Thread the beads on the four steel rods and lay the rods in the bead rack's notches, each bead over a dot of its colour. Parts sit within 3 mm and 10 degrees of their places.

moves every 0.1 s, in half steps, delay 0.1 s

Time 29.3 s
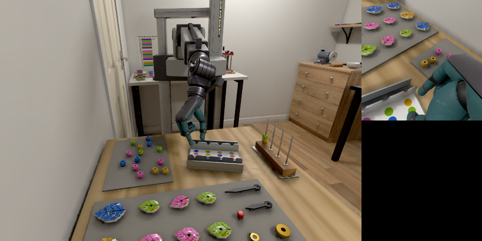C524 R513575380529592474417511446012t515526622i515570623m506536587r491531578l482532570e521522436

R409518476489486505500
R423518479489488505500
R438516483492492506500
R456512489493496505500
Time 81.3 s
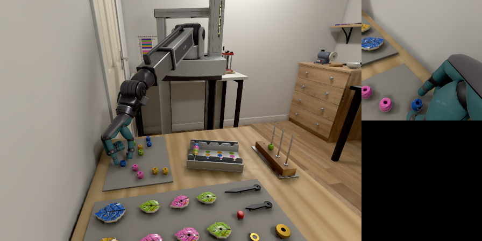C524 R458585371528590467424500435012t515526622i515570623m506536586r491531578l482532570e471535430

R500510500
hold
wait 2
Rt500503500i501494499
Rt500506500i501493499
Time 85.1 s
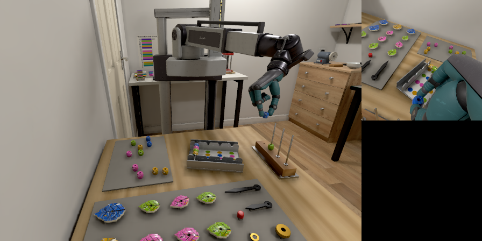C524 R573554385506590457401500487000t516536621i516564622m507533570r492529564l483531556e585508435

R520500500t500508498
hold
hold
R497500499
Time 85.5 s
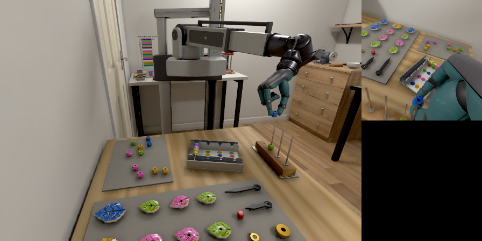C524 R577553386505590457401500488000t515536621i516563622m507533570r492529564l483531556e587508435

hold
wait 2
R495500498
Rt500509497i501491498
hold
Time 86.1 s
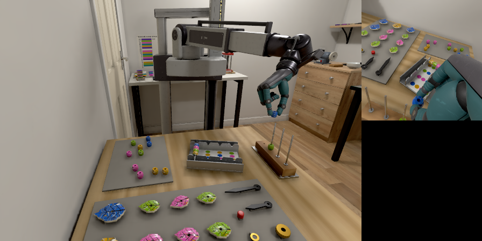C524 R576554385505590457401500488000t515536621i516563622m507533570r492529564l483531556e587508435

hold
R500502485
R502508473
R500514476
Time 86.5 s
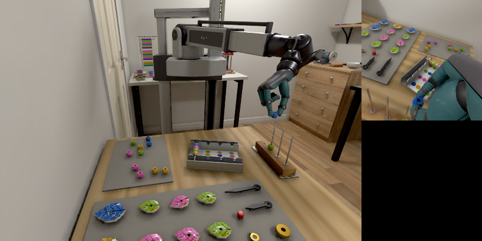C524 R576554384505590457401500488000t514536621i516563622m507533570r492529564l483531556e587509433

R499520487
R498524494
R499528498
R499540498
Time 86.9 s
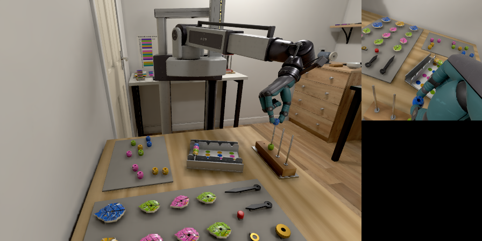C524 R577559381505590457401500488000t514536621i516563622m507533570r492529564l483531556e588512430

R497554499t502509497
R497560499
R497556499
R497544499
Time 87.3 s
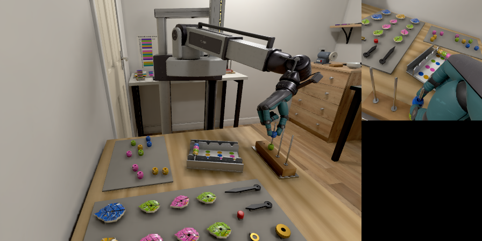C524 R577570381505590457401500488000t515536621i516563622m507533570r492529564l483531556e588522430

R497528499
R498514501
hold
hold
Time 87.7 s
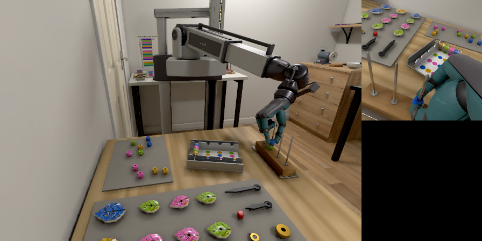C524 R577576381505590457401500488000t515536621i516563622m507533570r492529564l483531556e588528430

hold
Rt501505498i501495499
Rt499500500i500501500r500500501
Rt500499500r500500501
Rr500500499
Rt500499500i500501500r500500499
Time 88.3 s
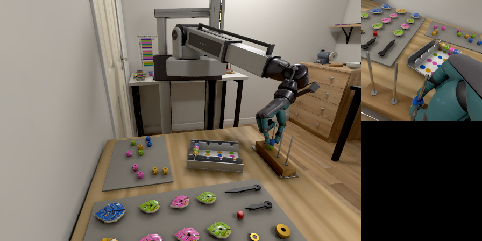C524 R577576381505590457401500488000t515535622i516565622m507533570r492529565l483531557e588528430

Rt500498500m500500501r499500500
Rt500496500i500504500r500500501
Rt500495500m500500503r500500502l500500502
Rt500494500i499504500m500501507r500500505l500500504
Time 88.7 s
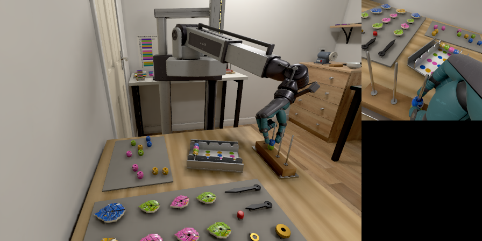C524 R577576381505590457401500488003t515532622i516567622m507533571r492529565l483531557e588528430

Rt500495500m500502507r500499506l500500509
R495492504i500501500m500502507r500500506l500500506
R487480516502498499500i500499500m499503505l499501508
R466474517503494497500m499501503r499501503
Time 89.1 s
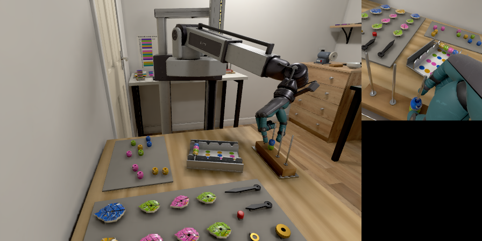C524 R576575382505590457401500488011t515526622i515570622m507535579r492529573l483531564e588527430

R436478504506486493500m500501503r499501503l500500504
R416488486509480490500l500501502
R404498474507478491500m500501503r500501502l500501502
R400502469506478493500r500501501
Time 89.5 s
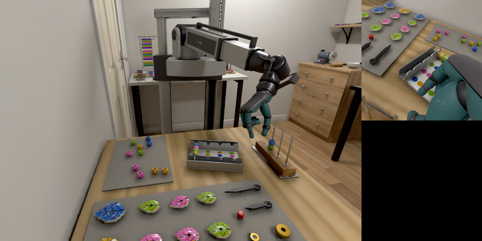C524 R562571382515592463403506476011t515526622i515569622m507536583r491530576l481532569e573521433

R398504470504480494500m500500502r500501501
R398504470500480496500l501500501
R398504470499480498500m500500502
R400506471497480499500
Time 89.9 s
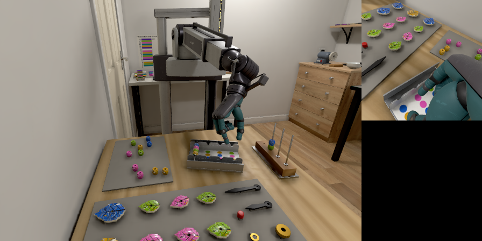C524 R541572376524592468408511461012t515526622i515569622m507536585r492531578l482532570e549520430

R400510471497482499500
R399512472496482502500
R400516471493482503500
R404518474493484503500
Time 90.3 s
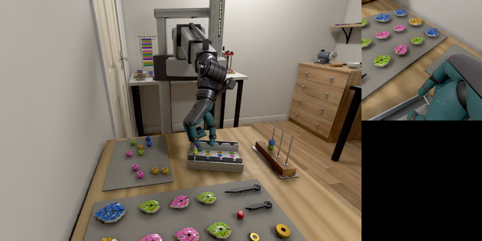C524 R519574370529591470415510448012t515526622i515569622m507536587r492531578l482532570e527522427

R408518474492484506500
R421518478492486508500
R434516483493490505500
R451512486493492505500
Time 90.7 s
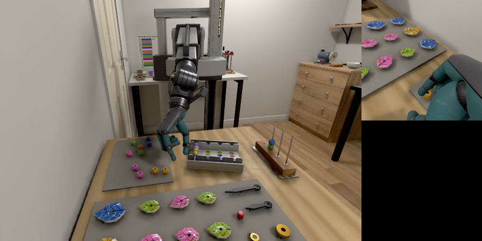C524 R500578365528591469422503438012t515526622i515569622m507536587r492531578l482532570e509527424

R466510491
R480506493499498503500
hold
hold
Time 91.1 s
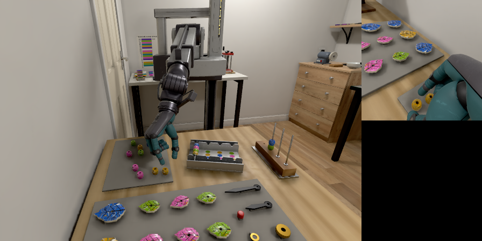C524 R494579363528591468424500435012t515526622i515569622m507536587r492531578l482532570e502530424

hold
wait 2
R502502499
hold
hold
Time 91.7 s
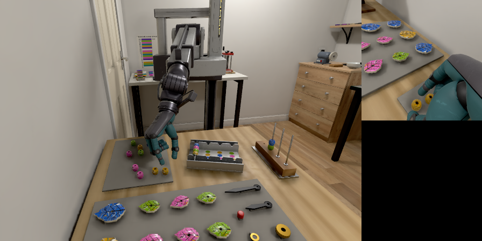C524 R494580363527591468424500435012t515526622i515569622m507536587r492531578l482532570e502530424

hold
R493512494
R487522490
R487526490
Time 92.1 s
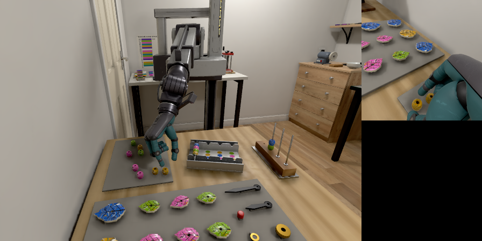C524 R493581362527591468424500435012t515526622i515569622m507536587r492531578l482532570e501531423

R492524492498500501500
R496522495
R497518499
hold
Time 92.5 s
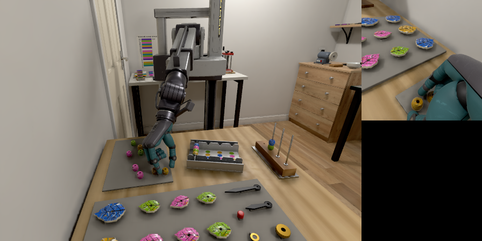C524 R492586361527590467424499435012t515526622i515569622m507536587r492531578l482532570e500536422

R500502500
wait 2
R499500498t500501500i500503500
Rt500504500i500499500
Rt500508500i500495500
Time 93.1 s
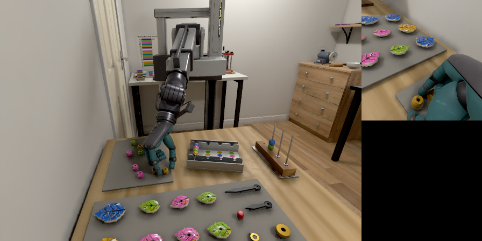C524 R492587361527590467424499435012t515527622i515570622m507536587r492531578l482532570e500537422

Rt500506501i500493500
Rt500503500i501492499
Rt500504500i500498500
Rt500500499i500503501
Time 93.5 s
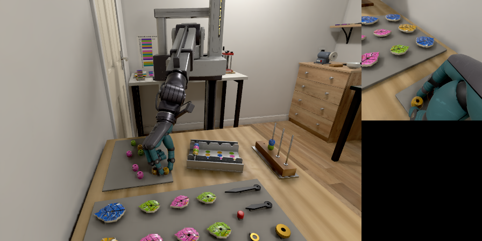C524 R492587361527590467424499435002t515532622i516563622m506536587r492531578l482532570e500537422

Rt501505498i500499500m500500499r500500499l501500500
Rt501508497i501493499m500498496r500499496l501499497
Rt501512496i502488497l502499496
R499496498m500498496r500499496l502499496
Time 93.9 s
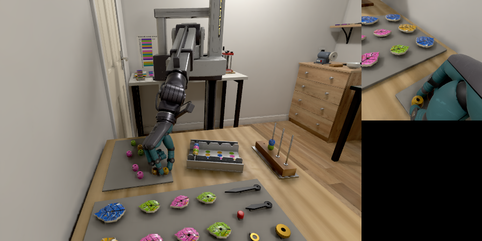C524 R492587361527590467424499435000t515535621i516564622m506535584r492531576l482532569e500537422

R500480500t501511497i502489498m500498496r500499496l502499496
R504462500502500499500m500498496r500499496l501499496
R524450505503504497500m500499496r500499496l501499496
R543444510505508496500t501511496m500499496r500499496l501500496
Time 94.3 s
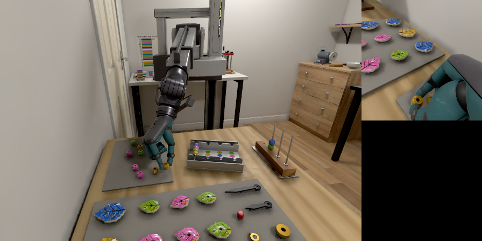C524 R493581361527590467423500436000t515536622i517563622m507533579r492529572l483530563e500533422

R565446514507512497500i500491498m500499496r500499496
R581454515507514497500m500499496r500499496l500500498
R588460517506516498500i501491498m500499496r500499496l500500498
R590464518506518498500
